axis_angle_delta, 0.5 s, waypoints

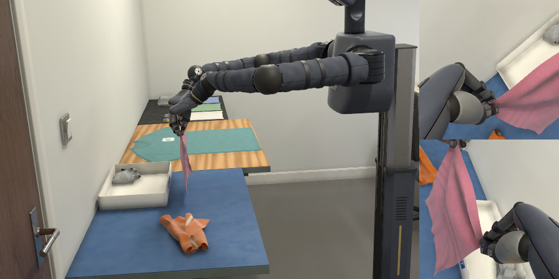R 703 -200 277, 7 8 -99, 64 76 11, 0, tips 13 40 125, 20 50 125, 4 48 126, -13 47 122, -28 48 109. L 695 28 294, 11 -1 -99, -99 8 -11, 0, tips 15 -40 125, 20 -52 126, 4 -48 126, -13 -47 122, -28 -49 110. Base. Camera 556 1844 748, 2 -97 -26, -100 0 -6

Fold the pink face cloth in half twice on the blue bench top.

right position: -0.8 0.0 -1.2; rotation: -0.80 0.20 -0.57 0.5; thumb: 0.4 2.1 -0.8; index: -0.1 -1.2 -0.5; middle: 0.1 -0.5 -0.3; little: 0.0 0.1 0.0
left position: -0.9 0.1 -1.1; rotation: 0.30 0.96 -0.01 0.4; thumb: 0.2 -2.1 -0.8; index: -0.1 1.3 -0.5; middle: 0.0 0.7 -0.3; ring: 0.0 0.0 0.0; little: 0.0 -0.1 0.0
base: 0.0 0.0 0.0
